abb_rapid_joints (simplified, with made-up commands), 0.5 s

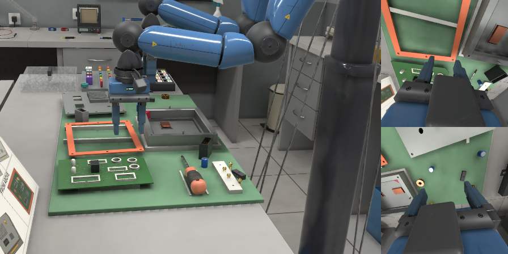R joints 4 3 106 0 -109 -4, 446 -240 978, 0 0 -100, 0 -100 0, 94. L joints -9 18 78 0 -96 -80, 543 140 938, 0 0 -100, -100 -2 0, 50. Torso joints 832. Base. Camera 637 1238 1342, -21 -92 -34, -98 20 5
T_ROB_R: MoveAbsJ [3.8,2.7,105.9,0.0,-108.6,-3.8], v10, fine, tool0;
T_ROB_R: g_MoveTo 94.0;
T_ROB_L: MoveAbsJ [-9.3,18.5,77.9,0.0,-96.4,-79.6], v10, fine, tool0;
T_ROB_L: g_MoveTo 49.9;
Set_torso [831.6];
Set_base [0.0,0.0,0.0];

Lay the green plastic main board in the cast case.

T_ROB_L: MoveAbsJ [2.8,30.8,58.5,-0.3,-89.1,-90.8], v300, fine, tool0;
